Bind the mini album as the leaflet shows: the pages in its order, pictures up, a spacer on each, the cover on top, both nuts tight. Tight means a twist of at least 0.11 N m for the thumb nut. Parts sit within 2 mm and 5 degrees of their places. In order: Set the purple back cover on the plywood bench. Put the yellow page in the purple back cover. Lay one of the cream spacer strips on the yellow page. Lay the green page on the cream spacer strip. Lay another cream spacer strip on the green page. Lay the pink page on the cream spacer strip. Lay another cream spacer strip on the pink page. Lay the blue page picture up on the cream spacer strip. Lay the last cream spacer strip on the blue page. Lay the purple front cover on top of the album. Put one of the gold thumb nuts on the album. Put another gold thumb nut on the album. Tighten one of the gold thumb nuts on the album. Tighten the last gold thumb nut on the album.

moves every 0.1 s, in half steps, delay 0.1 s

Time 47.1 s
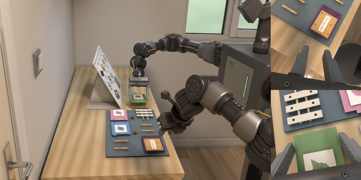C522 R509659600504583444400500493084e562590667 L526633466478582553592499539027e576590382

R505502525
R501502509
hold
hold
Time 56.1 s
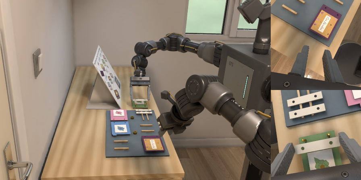C522 R510659599504585447400500493084e561589666 L526633466478582553592499539027e576590382

R501500487
R502502489
R502502489
R502500489
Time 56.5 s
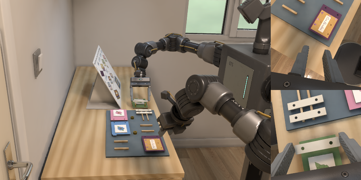C522 R510659596504585447400500493084e560589666 L526633466478582553592499539027e576590382

R500502490
R501506494
R499508498
R500510500
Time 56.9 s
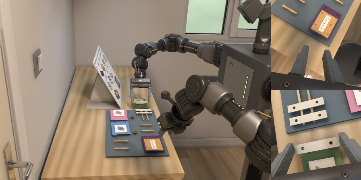C522 R510660595504585447400500493084e559590665 L526633466478582553592499539027e576590382

R501510502
R501510502
R500510500
R500512500
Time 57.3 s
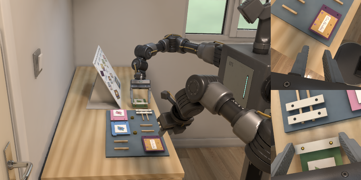C522 R511663595504585447400500493084e559591665 L526633466478582553592499539027e576590382

R500510500
R500510500
R500510500
R500510500
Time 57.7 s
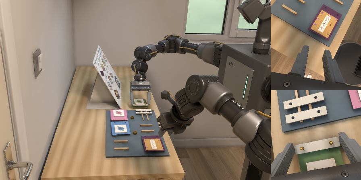C522 R510665595504585447400500493084e559592665 L526633466478582553592499539027e576590382

R500508500500500500510
R502506499500500500508
hold
hold
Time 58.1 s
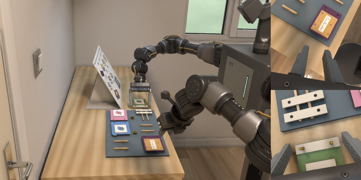C522 R511666595504585447400500493092e559592665 L526633466478582553592499539027e576590382

hold
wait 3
R500476500
R500454500
R495446493
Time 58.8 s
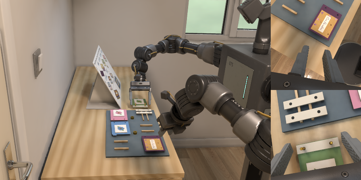C522 R510662595504585447400500493092e559590665 L526633466478582553592499539027e576590382

R486450480
R469468456503500501500
R453488433504500499500e436484450
R444500419507500500500
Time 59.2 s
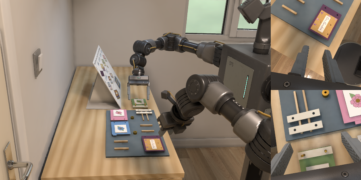C522 R505655587504586449400500493092e551587659 L526633466478582553592500539027e576590382

R440500417
R442502416506502501500
R443504418506502501500
R445510421
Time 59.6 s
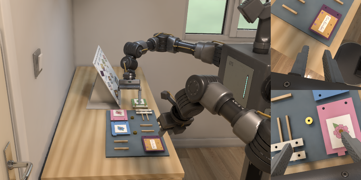C522 R490655567504588453400501493092e536586642 L526633466478582553592500539027e576590382

R450514428
R461512444
R473508461
R486504480
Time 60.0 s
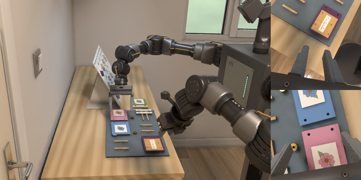C522 R483658557504588453400501493092e528587629 L526633466478582553592499539027e576589382

hold
hold
hold
R498516497
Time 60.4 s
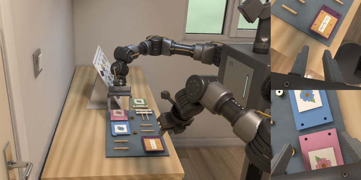C522 R483658556503588453400500493092e528587628 L526633466478582553592499539027e576590382

R495532496501498502500
R496538498
R498530501500500500500
R501518502
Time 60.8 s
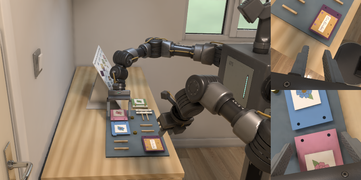C522 R482665556503588453400500493092e527590627 L526633466478582553592499539027e576590382

hold
hold
R500500500500500500487
hold
hold
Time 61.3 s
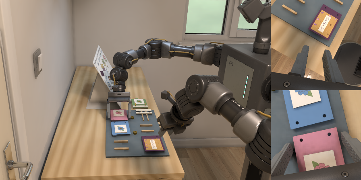C522 R482665556503588453400500493092e527591627 L526633466478582553592499539027e576590382

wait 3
R500500500500500500495
hold
hold
R501476502
R503456505
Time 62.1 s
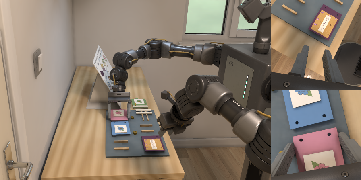C522 R482665556504588453400500493084e527590627 L526633466478582553592499539027e576590382

R513454523
R526466545
R538480569
R547494585
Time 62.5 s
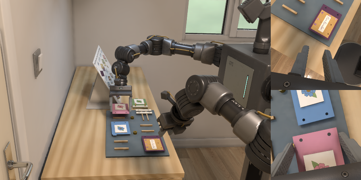C522 R486657562503588453400500493084e532586636 L526633466478582553592499539027e576590382

R550500590
R551500591
R550500590
R548502583
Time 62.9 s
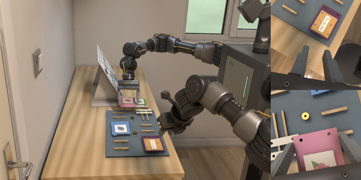C522 R496656581503588453400500493084e545587653 L526633466478582553592499539027e576590382

R541504574
R535506561
R530508554
R528510551
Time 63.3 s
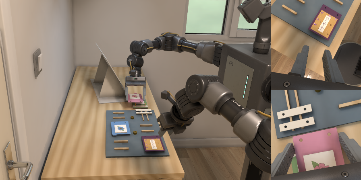C522 R505657595503588453400500493084e555587662 L526633466478582553592499539027e576590382

R525510543
R521510537
R512506521
hold
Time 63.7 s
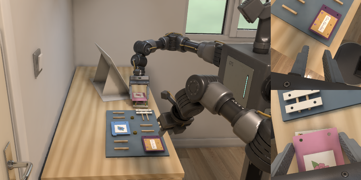C522 R510660604503588453400500493084e561588667 L526633466478582553592499539027e576590382

R500500500
hold
hold
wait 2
R501494502500506500500
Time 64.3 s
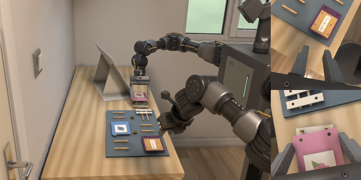C522 R510660604504588453400500493084e561588666 L526633466478582553592499539027e576590382

R502490503500512500500
R505496504500514500500
R507506503500510500500
hold
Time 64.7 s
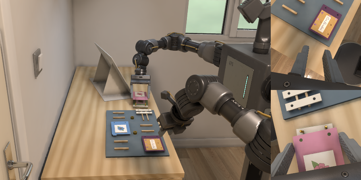C522 R511659605500588453400500500084e564589668 L526633466478582553592499539027e576590382

R501502502500502500500
hold
hold
hold
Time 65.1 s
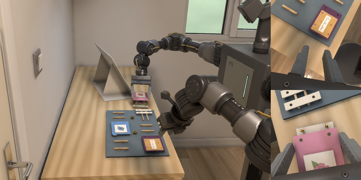C522 R511659605499588453400500502084e564589669 L526633466478582553592499539027e576590382

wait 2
R501500497
R502500492
R501502487e495496496
R499502488e493494497
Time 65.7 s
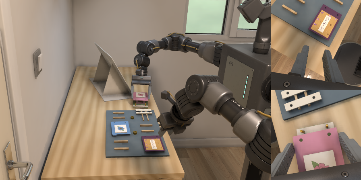C522 R511660604499588453400500502084e564588668 L526633466478582553592499539027e576590382

R499500488
R501500487
R502502489
R499500488
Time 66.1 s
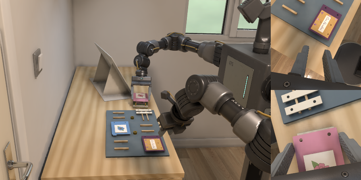C522 R511660601499588453400500502084e562588668 L526633466478582553592499539027e576590382

R499502491
R499508496
R502512499
R501512502
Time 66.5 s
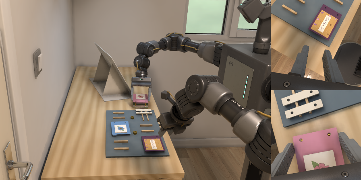C522 R511661600499588453400500502084e562589667 L526633466478582553592499539027e576590382

R501512502
R500510500
R500510500
R500512500
